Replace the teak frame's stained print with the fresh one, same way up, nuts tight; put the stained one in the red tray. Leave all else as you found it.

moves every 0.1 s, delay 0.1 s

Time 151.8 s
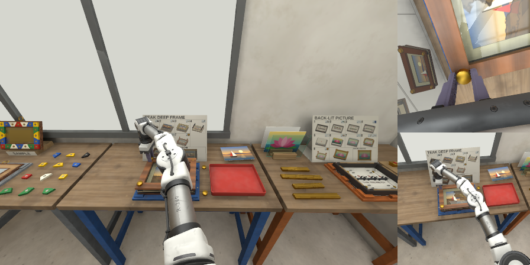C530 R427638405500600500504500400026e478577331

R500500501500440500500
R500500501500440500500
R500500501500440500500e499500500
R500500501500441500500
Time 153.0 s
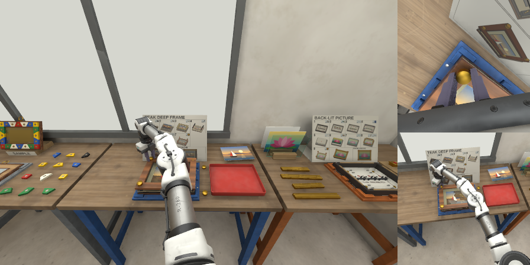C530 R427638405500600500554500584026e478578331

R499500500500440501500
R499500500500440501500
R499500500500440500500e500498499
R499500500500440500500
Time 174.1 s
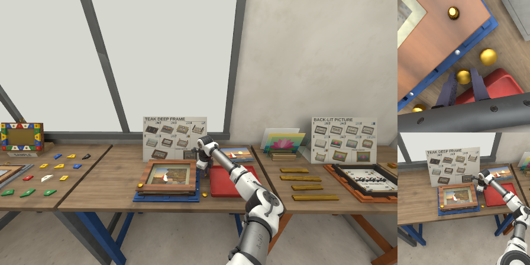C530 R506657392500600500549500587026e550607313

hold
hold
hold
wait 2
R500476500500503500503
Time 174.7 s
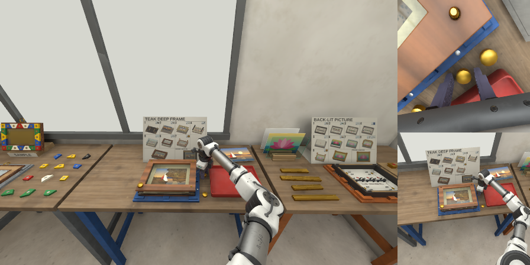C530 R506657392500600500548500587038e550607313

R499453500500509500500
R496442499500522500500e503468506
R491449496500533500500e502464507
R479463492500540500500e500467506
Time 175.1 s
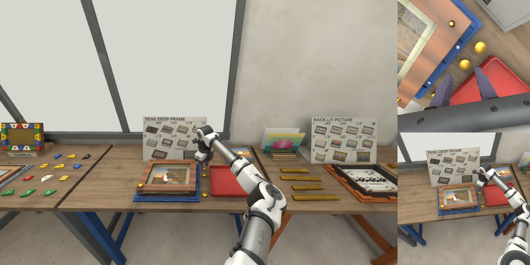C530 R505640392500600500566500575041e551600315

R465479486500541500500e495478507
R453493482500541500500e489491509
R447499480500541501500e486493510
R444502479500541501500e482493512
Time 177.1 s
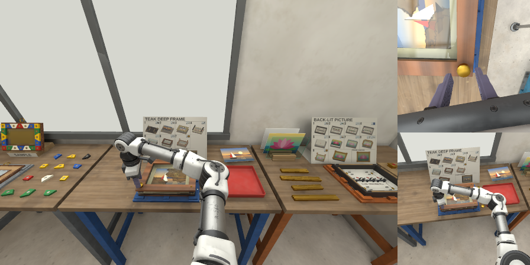C530 R427635361500600500524500403041e511592332

R501514500
R501513500500500500478
R501508500
hold
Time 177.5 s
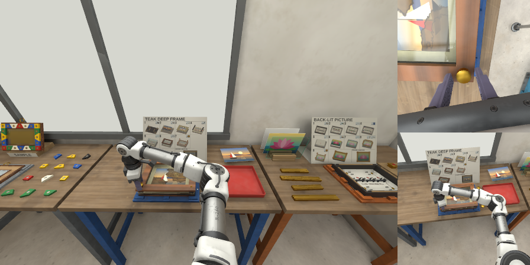C530 R427640361500600500524500403041e512595331

hold
hold
hold
R500500500500496500500
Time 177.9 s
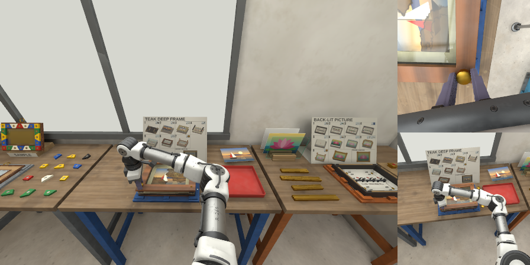C530 R427641361500600500524500403026e512596331

R500500500500476500500e500494501
R500500500500454500500
R500500500500442500504e501492501
R500500500500440500500
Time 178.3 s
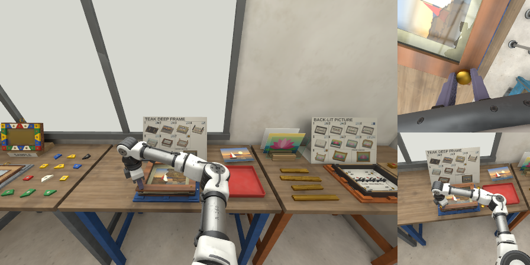C530 R427641361500600500570500429026e512593332

R500500500500439500500e500492501
R500500500500439500500
R500500500501439500500
R500500500501439500500e502496500
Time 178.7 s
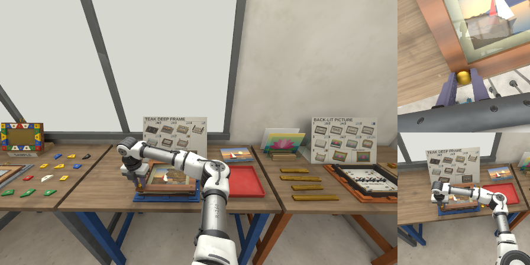C530 R427641361500600500600500496026e512592332

R500500500500439500500
R500500500500439500500e499494501
R501500500500439500500
R501500500500439500500e499495501
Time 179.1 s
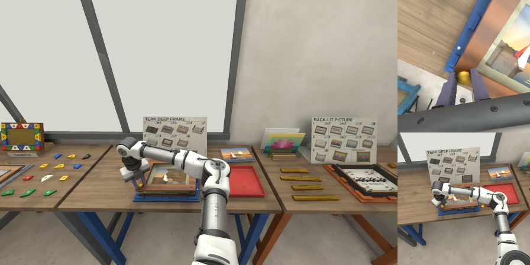C530 R427641361500600500568500573026e513590332

R501500500500439499500
R501500500500439499500e501494500
R501500500500439499500
R501500500500439500500
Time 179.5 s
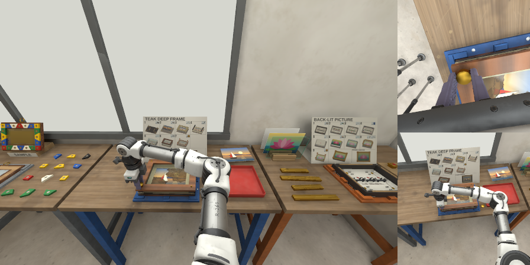C530 R427641361500600500488500599026e513588332

R501500501500439500500e501496500
R501500501501439500500
R501500501501439500500
R501500501501439500500e501498500
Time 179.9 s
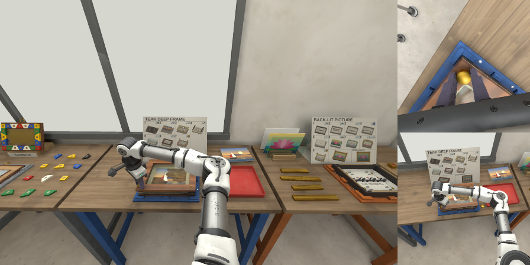C530 R427641361500600500417500556026e513587332

R500500501500439500500
R500500501500439500500e500497500
R500500501501439500500
R500500501501439500500e501496500
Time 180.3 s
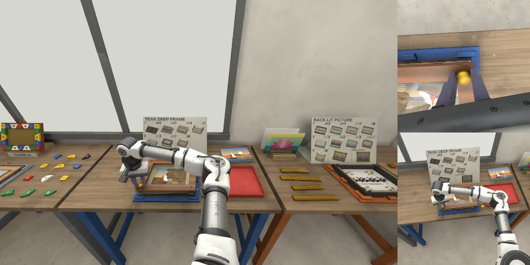C530 R427641361500600500404500473026e513587332

R500500501500439500500
R500500501500443500510e500498500
R500500501500463500509
hold
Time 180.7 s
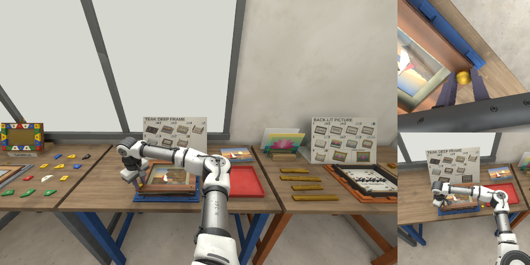C530 R427641361500600500454500411026e513586332

hold
hold
hold
hold
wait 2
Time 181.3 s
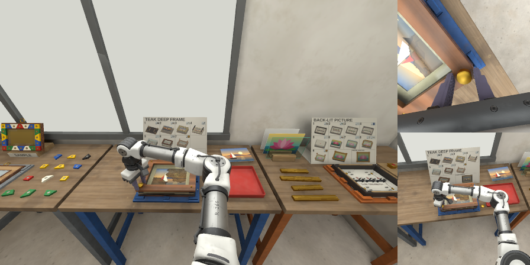C530 R427641361500600500458500409035e513586332

hold
R500500500500524500500
R500500500500549500500e500501500
R500500500500562500500
R500500500500563500500e501498500
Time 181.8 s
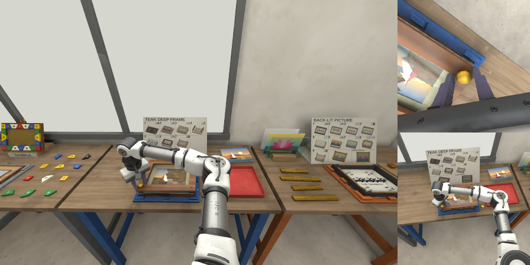C530 R427641361500600500417500444035e513587332

R500500500500563500500
R500500500500563500500
R500499500500563500500e499503500
R500501500500563500500
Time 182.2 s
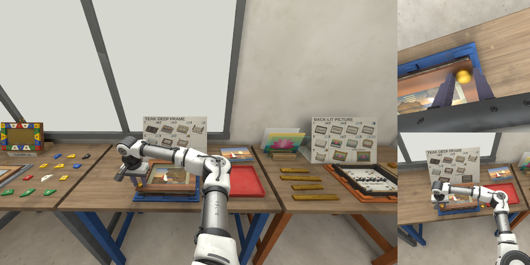C530 R427640361500600500402500519035e513586332

R500501500500564500500e500500500
R500501499500564500500
R500499500500563500500e500500500
R500500500500563500500
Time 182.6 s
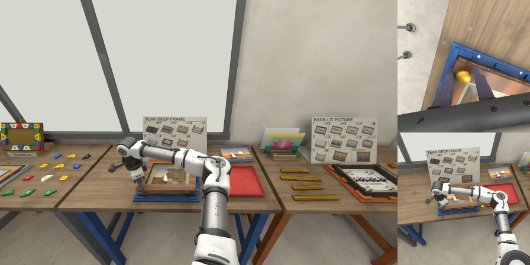C530 R427641361500600500454500589035e513587332

R500500500500563500500e499502500
R500500500500563500500
R500500500500563500500e499503500
R500500500500564500500
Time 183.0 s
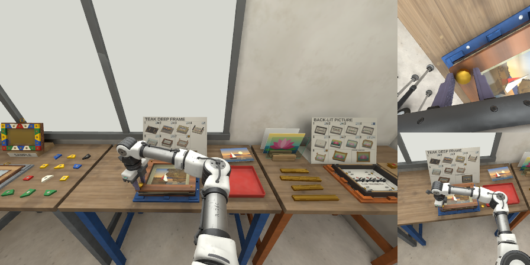C530 R427641361500600501540499592035e513589332

R500500500500564500500e499503500
R500500500500563501500
R500500500500563501500e500502500
R500500500500563500500
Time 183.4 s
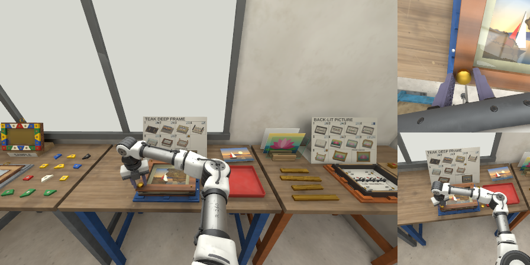C530 R427640361500600500597500526035e512590332

R500500500500563500500
R500500500500559500486e501505499
R500500500500539500500
R500500500500516500500
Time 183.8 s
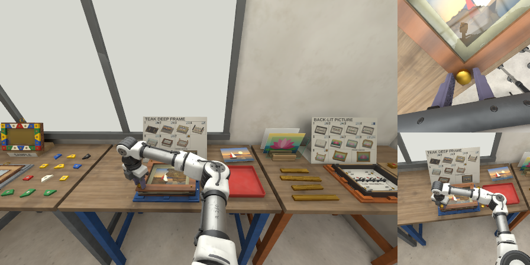C530 R427640361500600500581500442035e512592332

hold
hold
hold
R500500500500496500500
R500500500500475500500
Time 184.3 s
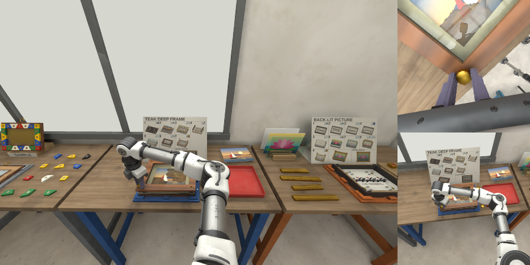C530 R427640361500600500580500440026e512593332

R500500500500452500500e502496500
R500500500500439500500
R500500500500437500500e502495500
R500500500500437500500
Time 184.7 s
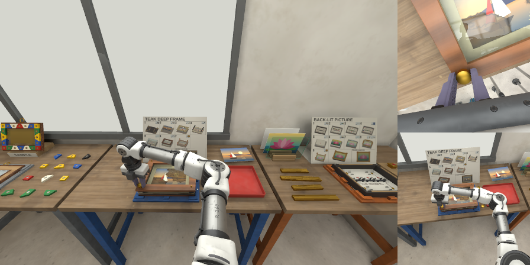C530 R427640361500600500600500491026e512591332

R500500500500437500500e502495500
R500500500500437500500
R500500500500436500500e502495500
R500500500500436500500
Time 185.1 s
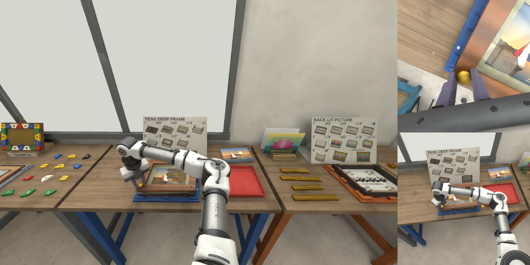C530 R427640361500600500569500572026e513590332

R500500500500437500500e501495500
R501500500500437500500
R501500500500437499500e501495500
R501500500500436499500
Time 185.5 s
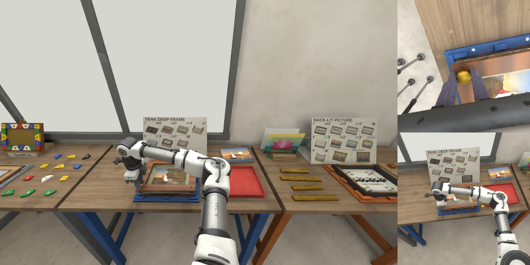C530 R427641361499600500476500597026e513589332

R500500500500436500500e501496500
R500500501500437500500
R500500501500437500500e501495500
R500500501501437500500
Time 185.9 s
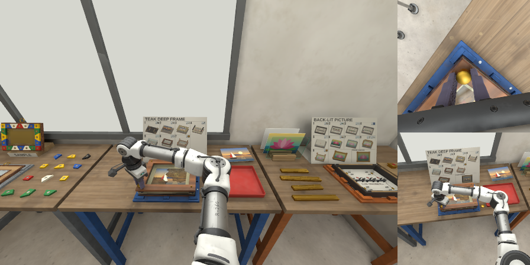C530 R427640361500600500414500551026e513587332

R500500501501437500500
R500500501501437500500e500499500
R500500501500436500500
R500500501500436500500e501494500
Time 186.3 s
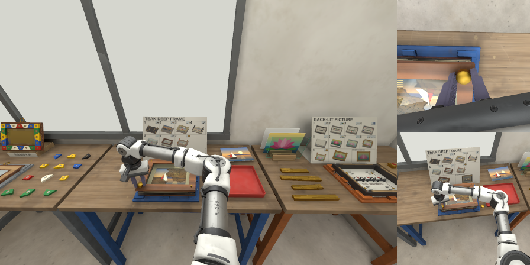C530 R427640361500600500406500466026e513586332

R500500501500441500510
R500500501500462500509
hold
hold
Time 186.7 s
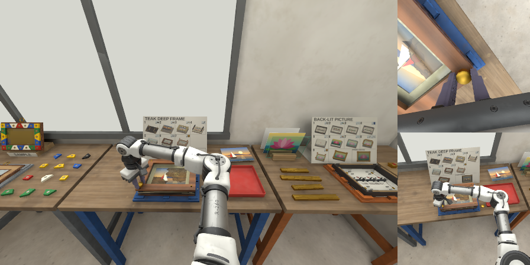C530 R427640361500600500457500410026e513585332

hold
hold
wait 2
R500500500500524500500
R500500500500549500500e500500500
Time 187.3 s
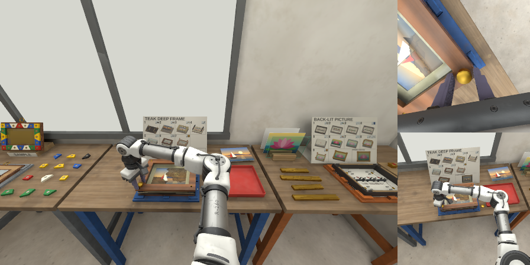C530 R427640361500600500458500409035e513585332

R500500500500562500500
R500500500501563500500e500500500
R500501499500563500500
R500500500500563500500e500501500
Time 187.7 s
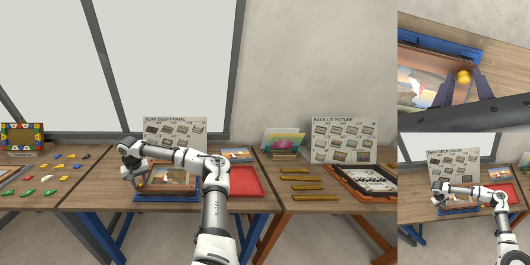C530 R427640361500600500407500464035e513586332

R500500500500563500500
R500500500500563500500e500500500
R500500500500564500500
R500500500500564500500e500501500
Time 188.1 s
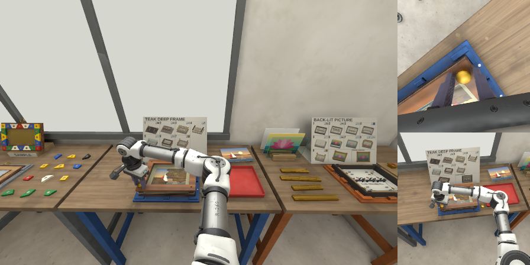C530 R427641361500600500413500550035e513587332

R500500500500563500500
R500500500500563500500e499503500
R500500500500563500500
R500500500500563500500e500500500
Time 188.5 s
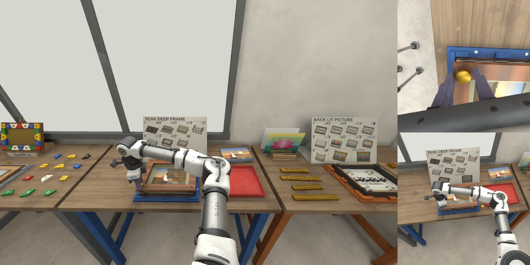C530 R427640361500600500497500600035e513589332

R500500500500563500500
R500500500500564500500
R500500500500564500500e499503500
R500500500500563500500
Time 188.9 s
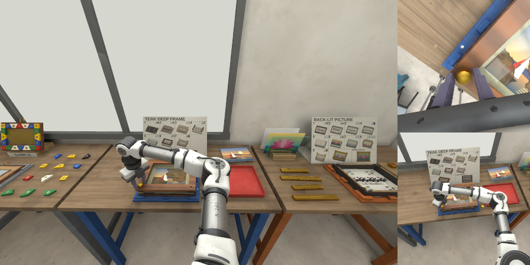C530 R427640361500600500568500573035e512589332

R500500500500563501500
R500500500500563501500e502505499
R500500500500563500500
R500500500500559500486e499502500
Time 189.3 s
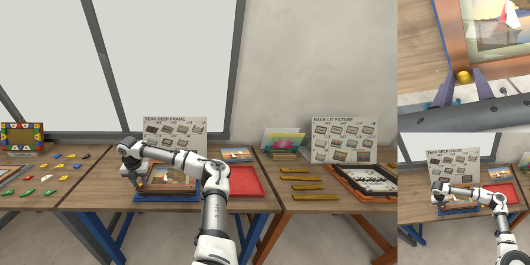C530 R427640361500600500598500481035e512591332

R500501500500539500500
R501500500500516500500
hold
hold
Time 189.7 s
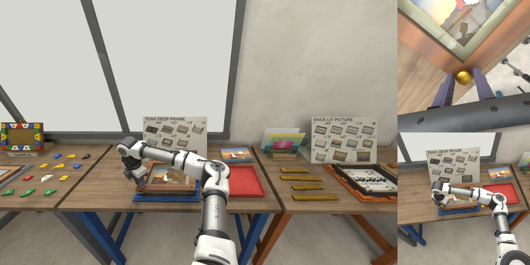C530 R427640361500600500580500440029e512592332

hold
R500500500500496500500
R500500500500475500500
R500500500500452500500e501497500
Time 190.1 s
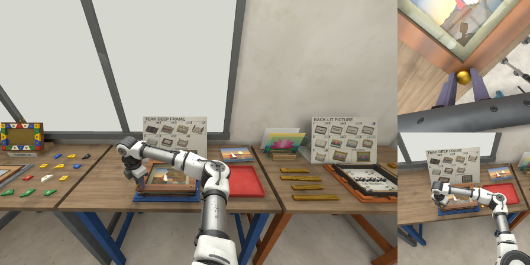C530 R427640361500600500581500441026e512592332

R500500500500439500500
R500500500500437500500e502494500
R500500500500437500500
R500500500500437500500e502495500
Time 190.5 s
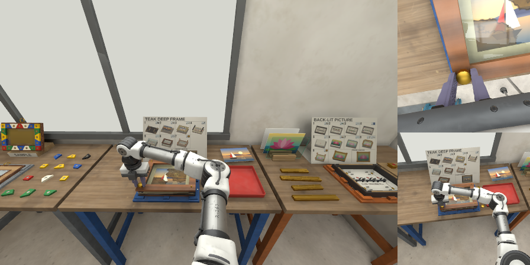C530 R427640361500600500599500513026e512591332

R500500500500437500500
R500500500500436500500e502494500
R501500500500436500500
R501500500500437499500
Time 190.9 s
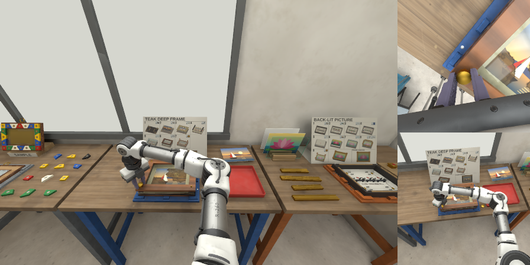C530 R427640361500600500551500586026e513589332

R501500500500437499500e500497500
R501500500500437500500
R501500501500437500500e501496500
R501500501501437500500
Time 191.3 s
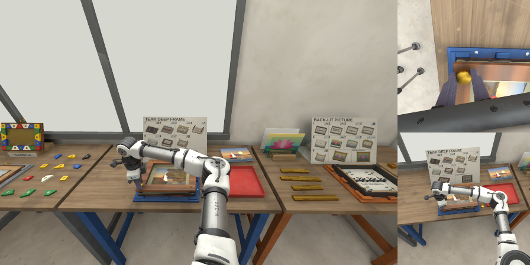C530 R427641361500600500465500594026e513588332

R501500501501436500500e502494500
R500500501501436500500
R500500501500437500500
R500500501500437500500e500498500
